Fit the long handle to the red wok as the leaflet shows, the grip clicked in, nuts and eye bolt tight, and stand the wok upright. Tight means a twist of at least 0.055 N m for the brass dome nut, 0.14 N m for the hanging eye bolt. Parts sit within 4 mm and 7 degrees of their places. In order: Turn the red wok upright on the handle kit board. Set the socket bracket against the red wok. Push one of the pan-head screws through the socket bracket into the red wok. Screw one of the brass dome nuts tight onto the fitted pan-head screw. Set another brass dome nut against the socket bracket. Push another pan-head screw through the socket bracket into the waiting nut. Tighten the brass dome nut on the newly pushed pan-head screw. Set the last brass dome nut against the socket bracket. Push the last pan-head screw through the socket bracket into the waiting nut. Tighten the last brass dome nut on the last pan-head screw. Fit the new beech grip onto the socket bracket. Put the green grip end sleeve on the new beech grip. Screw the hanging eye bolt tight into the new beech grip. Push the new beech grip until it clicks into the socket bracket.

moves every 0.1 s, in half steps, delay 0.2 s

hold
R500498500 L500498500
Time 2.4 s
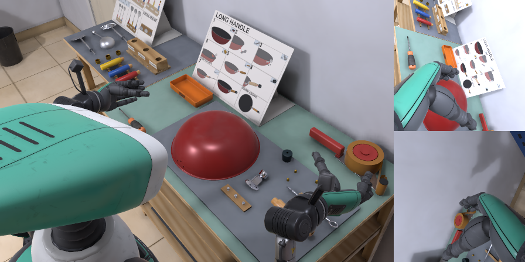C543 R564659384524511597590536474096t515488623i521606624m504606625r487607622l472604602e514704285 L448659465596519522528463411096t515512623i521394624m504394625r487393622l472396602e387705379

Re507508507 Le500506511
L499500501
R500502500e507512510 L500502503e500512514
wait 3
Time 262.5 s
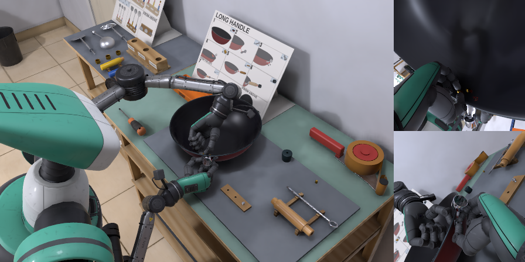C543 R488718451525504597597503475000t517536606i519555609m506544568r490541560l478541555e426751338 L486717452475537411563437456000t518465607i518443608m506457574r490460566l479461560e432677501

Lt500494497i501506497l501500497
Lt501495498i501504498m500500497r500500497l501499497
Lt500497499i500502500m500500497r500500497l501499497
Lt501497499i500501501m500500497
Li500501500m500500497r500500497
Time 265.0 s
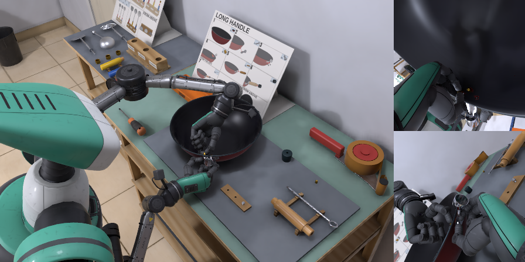C543 R488718451525504597597503475002t517535606i518559609m506544568r490541560l478541555e426751338 L487717452475537411563437456000t518464606i519445608m507456565r490458558l478459553e432677500

Ri500499500
Ri500499500 L499498501
hold
hold
Ri500499500m500500503r500499503l500499502 L500498500
R500498500t500504501i500494500m500500507r500499506l500498505
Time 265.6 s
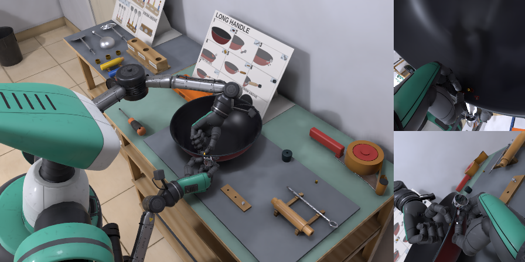C543 R488718451525504597597503475001t517535606i519558608m506544568r490541560l478541555e426751338 L487717452475537411563437456000t518464606i519445608m507456565r490458558l478459553e432677500

R500498503m500500506
Ri501494499
Rt501499499i501498498 Lt501497499i500503499
Rt501502497i501495496m500500498r500500498l501501498 Li500503498
Rm500500497r500500497
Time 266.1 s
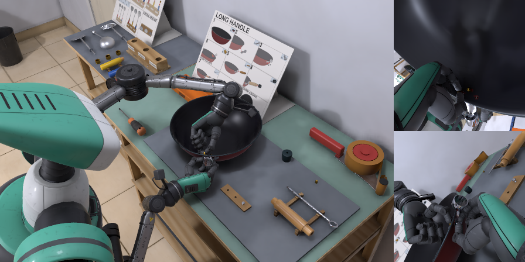C543 R488718451525504597597503475000t517537607i518556609m506543574r491540566l478539560e426751338 L487716452475538411563437456000t518464606i519445608m507456565r490458558l478459553e432677500

Rt501504498m500500497l501501497 Lt500497499m500500501l500500501
Rm500500497r500500497l500500497 Lr500500501
Rt500503499i500497499m500500497r500500497
Rt500502499m500500497l500500498
Rr499501498l500501499
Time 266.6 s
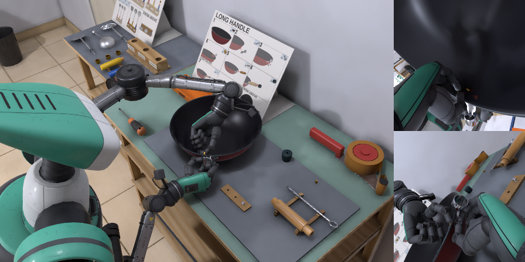C543 R488718451525504597597503475000t518536606i519555608m506544571r491540563l479540556e426751338 L487716452475537411563437456000t518464606i519445608m507456566r490458558l478459553e432677500

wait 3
R499498501
hold
R497498503 L500500497
Lt500497498i501504498
Rt501503499i501496498 Lt500496498i501505498m500500499r500499499l501500499
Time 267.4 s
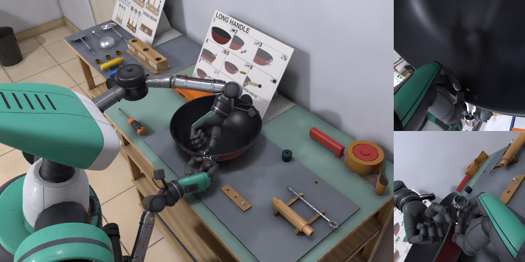C543 R488718451525504597597503475000t517536606i519555608m507544568r490541560l478541555e426751338 L487716452475537411563437456000t518464606i519445608m507456566r490458559l478459554e432677500

Rm500500499r500501499l500500499 Lt500495498m500500498r500499498l500500498
Rt501504499i501495498m500501498r500501498 Li501506497m500500497l500499498
Rl500500498 L499498499497502494500t501493497i502508496r500499498
R499496501m500500498 L499502499490514466500t501491496i502509495
Rr500501499 L500504500481528433500t501491495m500499499
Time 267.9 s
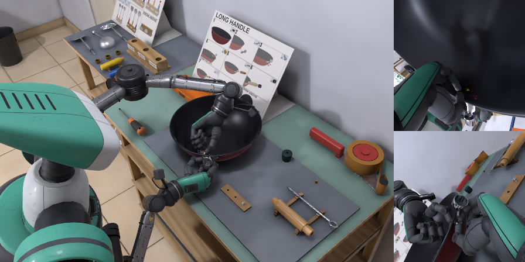C543 R488718451525504597597503475000t517536606i519555608m507544567r490541559l478541554e425751338 L487717452475538411563437456000t518464606i519445608m507456564r490457558l478459552e432677500

L500502500477536414500i500510494e429504545
L499502499477536412500l500500499
R499498501 L500500497476536413500
L500502497478534419500
L500500500486520447500
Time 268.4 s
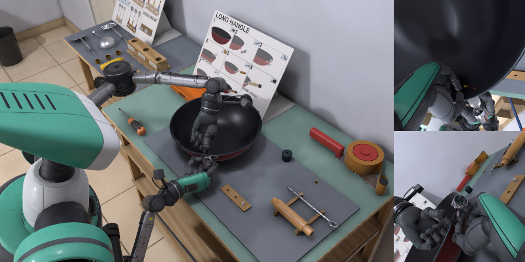C543 R488718451524504597597503475000t517536606i519555609m507544565r490542558l478541552e425751338 L487717452475537411507409460000t518464606i519445608m507455563r490457556l478458551e418679509

hold
Rt500503498i501496498 Lt501492496i501508495r499500499
L500500497500500500500t501493497i501507496
Rt500504498 Lt502492496i502508495
Lt501495498i501505497
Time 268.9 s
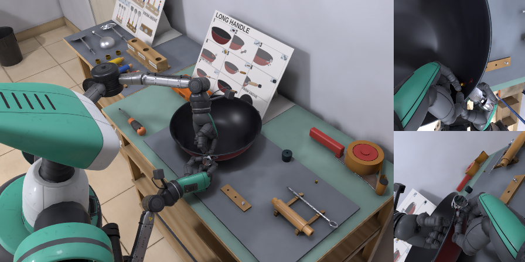C543 R488718451524504597597503475000t517536606i519555609m507544565r490542558l478541552e425751338 L487718452475537411466410472000t518464606i519445608m507455563r490457556l478458551e408682513

L500498500t500498499i500502499
L500498500501498507500t500501500i500499500
L499498499509484536500t500502500i500498500e531484490
Rt500502499i500497498m500500501r500500501l501500501 L497498497518472568500t500503500i500498500
Rm500500502r500499501 L499498499524466584500t500503500i499497500
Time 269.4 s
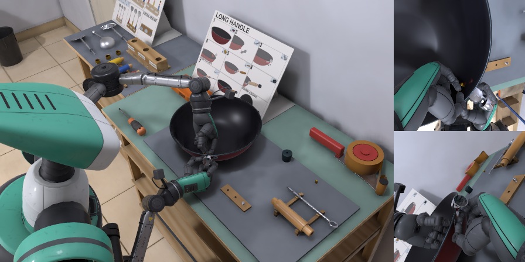C543 R488718451525504597597503475000t517536606i519555609m507544565r490542558l478541552e425751338 L487717452475537411467410472000t518464606i519445608m507455563r489457556l478458550e409682513

Rr500499502l501500502 L499498499526464588500t500501500
Rm500500502 L499496499526464588500
L499496499523466583500i500498500m500501505r500502504l501502504
L500498497514480553500m500502507r500501504l500501503e543494467
L499500499505494520500m500502507r501502507l501502506
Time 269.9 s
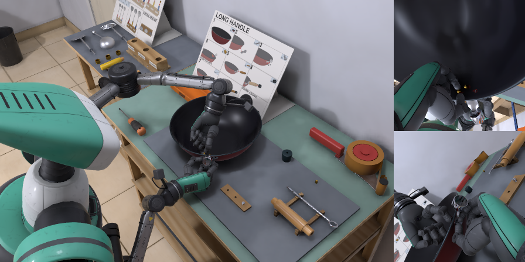C543 R488718451525504597597503475000t517536606i519555608m507544567r490542560l479541554e425750338 L487717452475537410543421456004t518467606i518441608m507455563r489457556l478458550e427678504

Lm500500506r500500504l501501503
Lm499500505r500500503
Lr500500502l500500502
Lt500496500i500504500r500501503l500500503
Lt500495500i500505500r500501503
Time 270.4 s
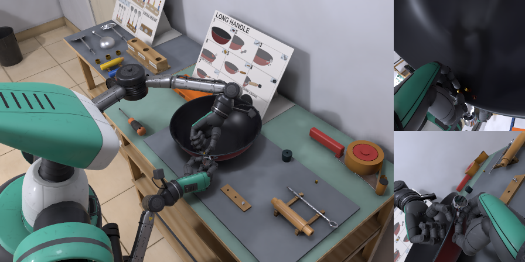C543 R488718451525504597597503475000t517536606i519555608m507544568r490542560l479541554e425750338 L487717452475537411564437456004t518467606i518439608m507457572r490459563l479461556e432677500

L499498501
hold
Rt501503499 Lt500501499i501503498
Lt500497497i501506496m500500497r500500497l501500498
Rt501503498 Lt501493495i502509494
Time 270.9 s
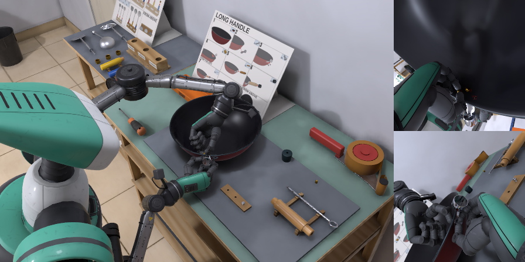C543 R488718451525504597597503475000t517536606i519555608m507544568r490542560l479541554e425750338 L487717452475537411563437456000t518463607i518443609m506457574r490460566l478461559e432677500

Li501507496m501500497r500500497l501500497
Rm500500499 Lt501492496i501508497m500500497r500500497
Rt500504498r500500499l500500499 Lm500500497l501500498
Lm500500497r500500497l500500498
Lt501491495m500500497r500500497l500500498
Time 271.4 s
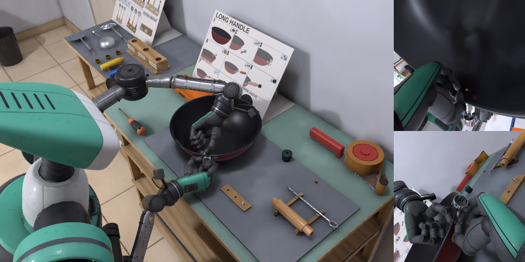C543 R488718451525504597597503475000t518536606i519555608m507544567r490542560l479541554e425750338 L487717452475537411563437456000t518463606i519445607m506457570r490460562l479461556e432677500

L500500500496504487500
L500500500487518454500m500500497r500499497l500499498
L500502500480532426500
L499502501477536414500
L500500500477536412500m500499498r500499499l500499499
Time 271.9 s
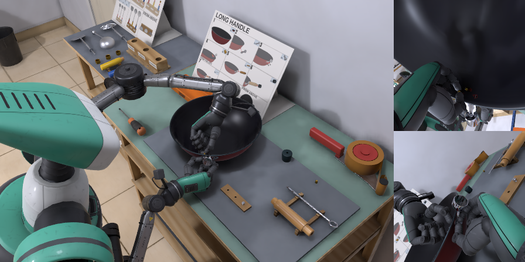C543 R488718451525504597597503475000t517536606i519555608m507544567r490541559l478541553e425750338 L487717452475537410544422456000t517463606i519445608m506457565r490459558l479460553e425678505

Ri501496498m500500499r500501499 L500500500477536412500e415514539
Rt501504498l500500499 L500500500480530426500
Ri501496499m500501499 L500500500489516459500t502491495m500499500r499499499l500499499
Rt501503498i500497499 L500498500
Rt501503499m500500501r500499501l501500501
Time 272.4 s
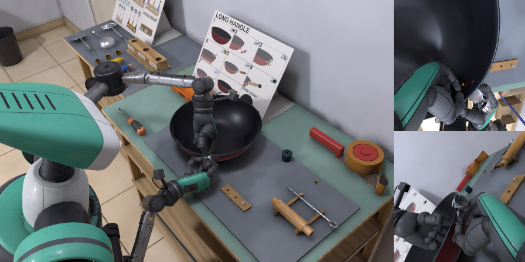C543 R488718451524504597597503475000t517536606i519555608m507544566r490542558l478541553e425751338 L487718452474537411471409470000t517463606i519445608m506456563r490458557l478459552e410681513

hold
Lr500499500
Rm500500501r500500501l500500501 Lt501496498i501504498
L499498501t500501500i500500501r500501500
L499498501505490523500i500499500r500501500
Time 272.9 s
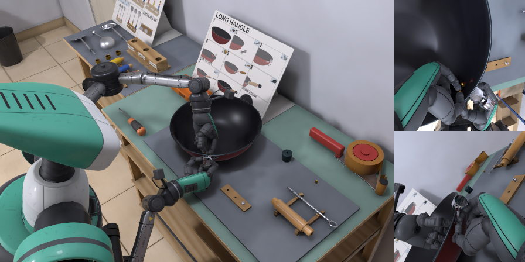C543 R488718451525504597597503475000t517536606i519555608m507544566r490541559l479540554e425751338 L487718453475537411465410472000t517463606i519445608m506455563r490458556l478458551e408681513

L499498499515476557500t500502500i500498500
L499498496523468580500t500503500i500497499
L499498496524464587500t500503500e582478461
L500498497524464590500t500502500i499498500
L499496499524464590500t500500501i499498500m500501504r500502502l500501501
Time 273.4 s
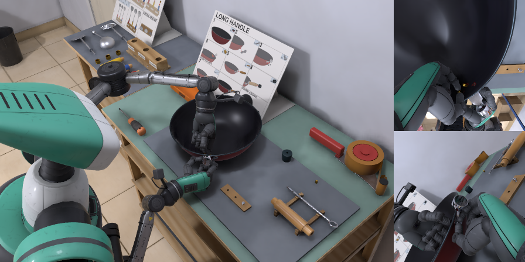C543 R488718451525504597597503475000t517536606i519555608m507544567r490542560l478540554e425751338 L487717453475537410502408461002t517466606i519443608m506455563r490458556l478458551e417679510

L499498499518474566500t500499500m500502507r500501506l501502505
L499498499509490530500m500502508r500501506l500502503
Lm500500506l501502505
L499498499m500499504r500500502l501501504
L500500500500500500500m500500502r500500502
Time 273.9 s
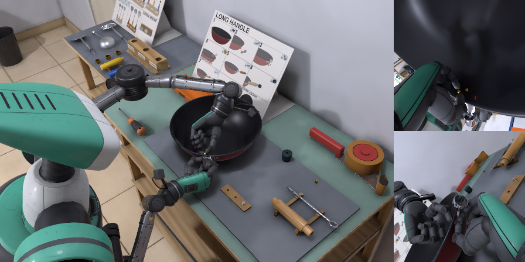C543 R488718451525504597597503475000t517536606i519555608m507544567r490542560l478540554e425750338 L487717452475537411564437456003t517466606i518440608m506457570r490460562l478460555e432677500

L500500500t500498500i500502500m500500502r500500504l500500503
Lt500496500i501505500r500500503
Ll500500501
Lt500497500i501505500
Lt500502499i500501499
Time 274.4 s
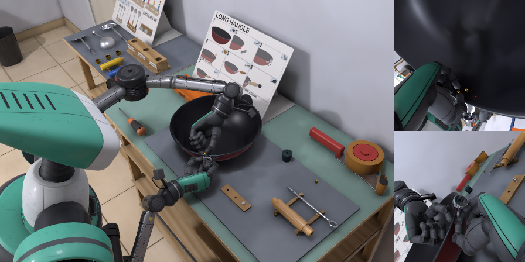C543 R488718451525504597597503475000t517536606i519555608m507544567r490542560l478540554e425750338 L487717452475537411564437456000t517465606i518441608m506457574r490460566l478461559e432677500

Lt501498498i501504497m500500499r500500498l501500499
Rr500500499 Lt501494496i501507495m500500497r500500497l501500497
Rt500504498l500500499 Lt501492496i501507496
Rm500500499 Lt501491496i501508496m500500497r500500497l501500497
Ri501496499 Lm500500497r500500497l501500497
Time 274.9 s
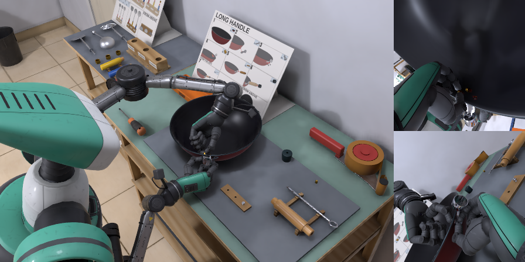C543 R488718451525504597597503475000t517536606i519555608m507544567r490542560l478540554e425750338 L487717452475537411564437456000t517464606i519445607m506457572r490460564l479461558e432677500

Lm500500497
Ri501496498 Lm500500497r500500497l500500498
Rr500501499 L499498499499502496500m500500497l500500498
Rm500500499 L499500499491514467500
L500502500482526434500t502491495m500500497r500499498l500499498
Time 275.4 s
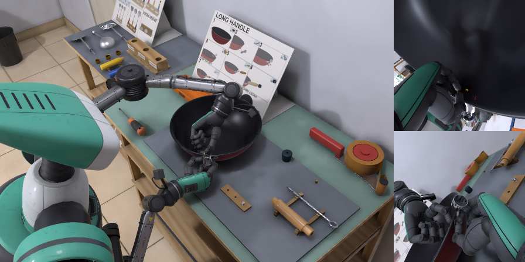C543 R488718451525504597597503475000t517536606i519555609m507544566r490541559l478540553e425750338 L487717452475537411564437456000t517464606i519445607m507457568r490460560l479461554e432677500

Rl500501499 L500502500477534417500e429502545
L500500500476536413500
L500500500476536413500m500499498r500499499l500499499
L500502500478534416500
L500500500486522444500
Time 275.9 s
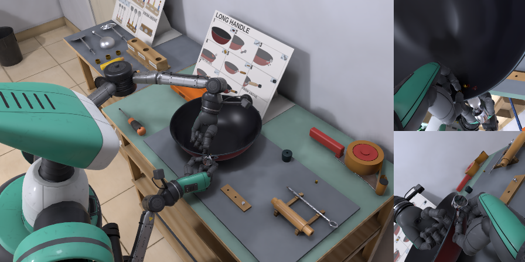C543 R488718451525504597597503475000t517536606i519555608m507544565r490542558l478541553e425750338 L487717452475537411509409460000t517464606i519445607m507457564r490459558l479460552e419678509

L497498500494508479500m500499500r499499499l500499499
Ri500497499 L499498499
Rt501503498m500500501l501499501
Rm500500502r500499501
Rl501499502 Li501507496r500499500
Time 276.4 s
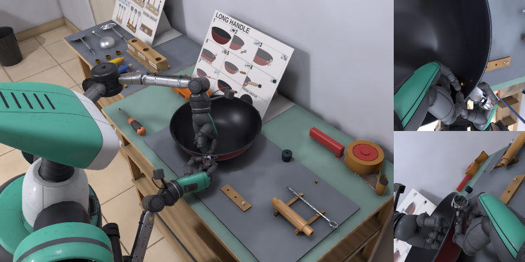C543 R488718451524504597597503475000t517536606i519555608m507544565r490542558l478541552e425750338 L487718452475537411465410473000t517464606i519445607m507455563r490458556l478458551e408682513

Rr500499502 L500498500t501496498i501504499
L501498501t500501500i500501500r500501500
L500498500506490521500i500499500r500501500
L499498499515476557500t500502500i500498499
L497498497522468581500t500502500i500497500e576476470
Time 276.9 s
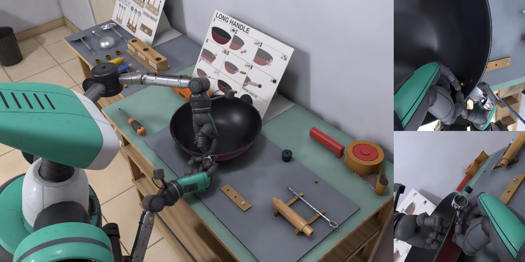C543 R488718451525504597597503475000t517536606i519555608m507544567r490541560l479540554e425750338 L487718453475537410466410473000t517464606i519445608m507455563r490457556l478458550e408682513

L500498497526466588500t500503500
L500498497526464588500t500501500
L499498499526464588500
L499496499518474566500i499498500m500501502r500500501l500501501
L499498499509488530500m500501505r500502503l500501503
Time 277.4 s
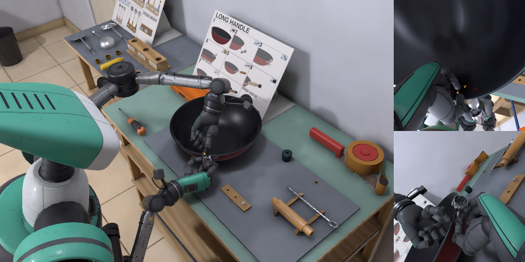C543 R488718451525504597597503475000t517536606i519555609m507544567r490541560l479540555e425750338 L487717452476537410545422456004t517467606i519442608m507455563r490458556l478458550e429677503

L497500500503498509500m500501507r500501506
Lm500500506l501501506
Lm500500502r500500503l501500504
Lt500498500i500502500m499500505r500500505l501501505
Lt500495500i500505500
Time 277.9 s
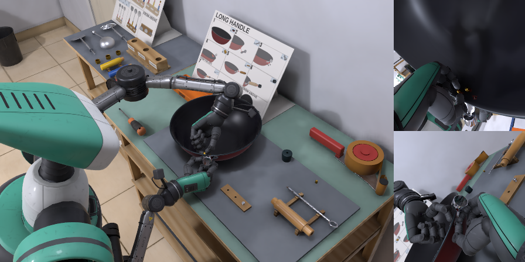C543 R488718451525504597597503475000t517536606i519555609m507544567r490541560l479540555e425750338 L487717452475537411564437456004t517466606i518440608m507456570r490460561l478460554e432678500

Rt501503499
Li501505500m500500501
Lt500502500i500502499
Rr499500499 Lt501498498i501505497m500500498r500500498l500500499
Rt501504498l500500499 Lt501494496i501507495m500500497r500500497l500500497
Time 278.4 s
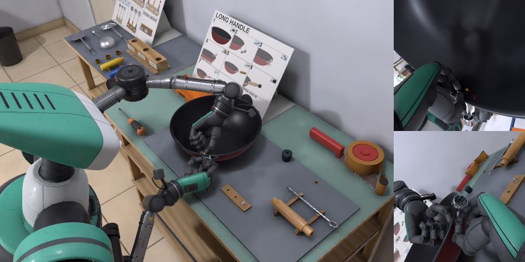C543 R488718451525504597597503475000t517536606i519555609m507544567r490541560l479540555e425750338 L487717452475537411564437456000t517463607i518443609m506456574r490460566l479461559e432678500

Lt501492495i501507495m500500497l501500497
Rm500500499 Lt501491495i501508496m500500497r500500497
Lm500500497r500500497l501499498
Lm500500497l500500498
Rt501503499 Lm500500497r500500497l500500498
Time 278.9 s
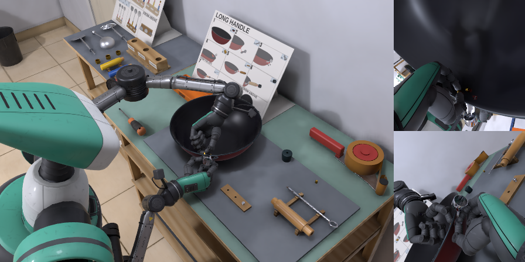C543 R488718451525504597597503475000t518536606i519555609m507544567r490541559l478540554e425750338 L487717452475537411564437456000t518464606i519445607m506456571r490460563l479461556e432678500

Rm500500501 L500498500499502496500m500500497l500500498
Rt500503499l500500501 L500500500491514467500
Rr500500501 L500502500482526434500m500500497r500499497l500499498e448496538
L499502501477534417500
L499500501476536413500
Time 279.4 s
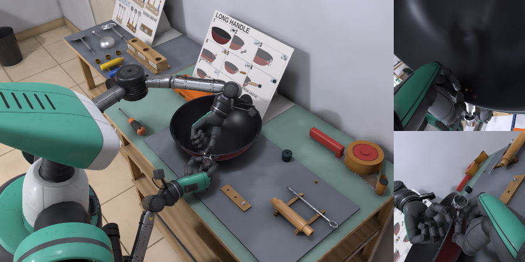C543 R488718451525504597597503475000t517536606i519555609m507544567r490541559l478540554e425750338 L487717452475537411556430455000t517464606i519445608m506456566r490460559l479460553e430678502

L500500500477536412500m500499498r500499499l500499499
L500500500478534416500
L500500500485522446500
Rt502504498 L500500500494508479500r499499499
Rr500501499l501500499
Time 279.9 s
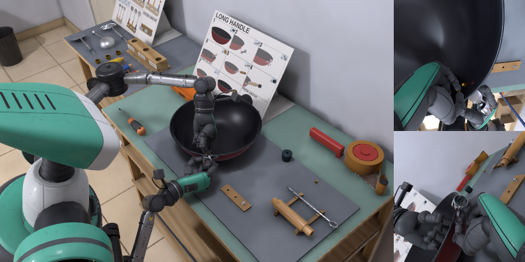C543 R488718451524504597597503475000t517536607i519555608m507544567r490541560l478540555e425751338 L487718452475537411475408469000t517464606i519445608m506455563r490458557l478459551e411681512

L499498499
Rm500500499
Lt501494497i501505498
Rt501503498 L500498500t500499500i500501500
Rm499500501 L500498500504494513500t500501500i500499500
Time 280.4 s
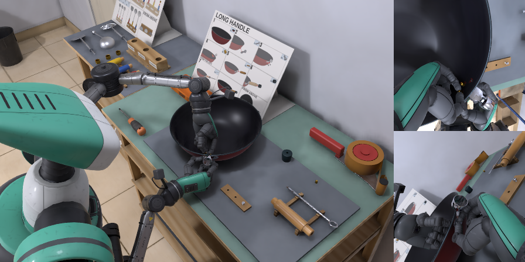C543 R488718451525504597597503475000t517536607i519555609m507544567r490542559l479540554e425751338 L487718453475537411465410472000t517464606i519445608m506455562r489458556l478458551e408682513

Rr500500501l500500501 L499498499513480546500t500502500i500498500e541482486
L497498497520470574500t500503500i500497500
L500498497524466587500t500503500
L500500497524464590500t500501500
L499496499526464588500
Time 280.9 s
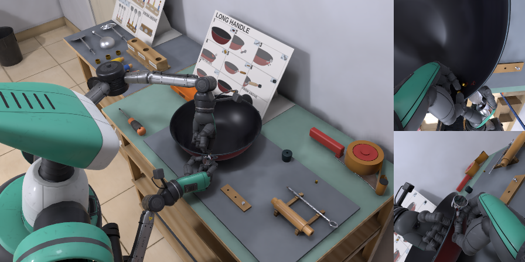C543 R488718451525504597597503475000t518536606i519555609m506544567r490542560l478540555e425750338 L487717452475537410506408461002t517466606i519442608m506455562r489458556l478458551e420679508

L499496499520470574500e561492459
L499496499511484541500
hold
hold
L500500500500500500500
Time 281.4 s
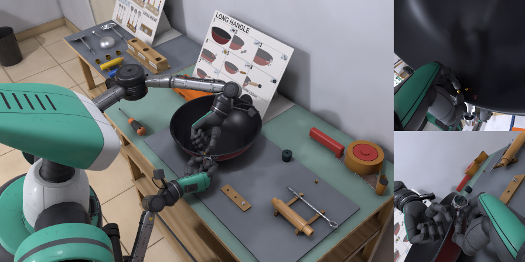C543 R488718451525504597597503475000t518536606i519555609m506544567r490542560l478540555e425751339 L487717452475537411563436456003t517466606i519441608m506455562r489458556l478458551e432677500

hold
hold
Li499500499
R500498503
hold
